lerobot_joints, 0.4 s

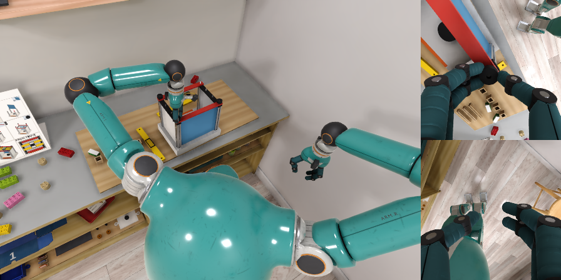R joints -18 139 36 130 128 -62 145, 297 -242 265, 3 1 -100, -6 -100 -1, 31, tips 0 -25 145, 12 23 147, -12 23 147. L joints 91 86 -69 119 -73 91 -110, 373 290 261, 0 0 -100, -96 -29 0, 16, tips 0 16 145, 12 -17 146, -12 -17 146. Torso joints 488. Base. Camera -240 -3 1001, 59 13 -79, 32 -94 8
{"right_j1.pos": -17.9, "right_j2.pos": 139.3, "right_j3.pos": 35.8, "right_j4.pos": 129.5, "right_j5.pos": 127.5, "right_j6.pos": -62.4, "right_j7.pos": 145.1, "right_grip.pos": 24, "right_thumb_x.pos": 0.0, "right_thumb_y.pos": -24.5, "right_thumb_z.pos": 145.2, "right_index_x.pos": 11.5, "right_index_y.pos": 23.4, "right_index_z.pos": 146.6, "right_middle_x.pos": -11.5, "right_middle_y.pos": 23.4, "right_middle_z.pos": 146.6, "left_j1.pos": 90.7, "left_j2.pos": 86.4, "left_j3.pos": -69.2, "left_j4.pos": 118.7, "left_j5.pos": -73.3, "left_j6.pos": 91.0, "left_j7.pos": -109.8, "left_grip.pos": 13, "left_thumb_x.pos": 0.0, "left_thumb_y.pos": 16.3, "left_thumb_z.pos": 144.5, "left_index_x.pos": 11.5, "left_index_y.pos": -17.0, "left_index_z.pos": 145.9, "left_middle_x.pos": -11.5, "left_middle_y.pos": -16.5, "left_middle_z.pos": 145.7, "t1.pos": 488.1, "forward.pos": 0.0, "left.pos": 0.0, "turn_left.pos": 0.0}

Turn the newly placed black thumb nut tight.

{"right_j1.pos": -17.9, "right_j2.pos": 139.2, "right_j3.pos": 35.8, "right_j4.pos": 129.6, "right_j5.pos": 127.5, "right_j6.pos": -62.4, "right_j7.pos": 145.1, "right_grip.pos": 24, "right_thumb_x.pos": 0.0, "right_thumb_y.pos": -23.8, "right_thumb_z.pos": 145.2, "right_index_x.pos": 11.5, "right_index_y.pos": 22.8, "right_index_z.pos": 146.3, "right_middle_x.pos": -11.5, "right_middle_y.pos": 22.9, "right_middle_z.pos": 145.9, "left_j1.pos": 87.4, "left_j2.pos": 85.8, "left_j3.pos": -64.9, "left_j4.pos": 118.6, "left_j5.pos": -74.0, "left_j6.pos": 92.8, "left_j7.pos": -160.8, "left_grip.pos": 1, "left_thumb_x.pos": 0.0, "left_thumb_y.pos": 1.3, "left_thumb_z.pos": 138.1, "left_index_x.pos": 11.5, "left_index_y.pos": -6.5, "left_index_z.pos": 141.9, "left_middle_x.pos": -11.5, "left_middle_y.pos": -4.7, "left_middle_z.pos": 141.4, "t1.pos": 488.0, "forward.pos": 0.0, "left.pos": 0.0, "turn_left.pos": 0.0}
